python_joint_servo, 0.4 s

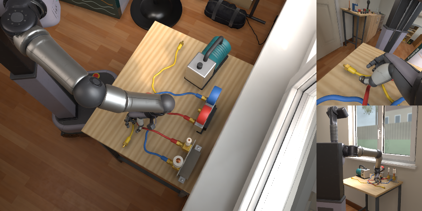R joints 83 52 50 68 111 92 55, 342 -388 45, -27 -47 -84, -83 56 -4, 17, tips 13 19 104, 13 60 105, 6 36 62, -8 34 56. Torso joints 815. Base. Camera 441 -689 1101, 1 35 -94, 100 -9 -2
arm.servo_j([1.449, 0.904, 0.875, 1.189, 1.944, 1.611, 0.966])
arm.gripper.move(0.017)
arm.move_thumb(0.013, 0.019, 0.104)
arm.move_index(0.013, 0.060, 0.105)
arm.move_middle(0.006, 0.036, 0.062)
arm.move_ring(-0.008, 0.034, 0.056)
torso.move(0.815)
base.move(0.000, 0.000, 0.000)

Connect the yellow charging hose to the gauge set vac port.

arm.servo_j([1.440, 0.898, 0.876, 1.175, 1.952, 1.610, 0.965])
